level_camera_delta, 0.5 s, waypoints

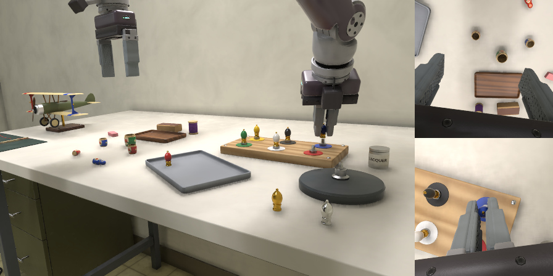R 230 130 643, 9 88 46, 98 -1 -17, 12. L -197 -1 738, 0 100 0, -71 0 71, 94. Camera 188, -1 21 98, 100 4 0

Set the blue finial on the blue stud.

R500507501501501500488 L500500500
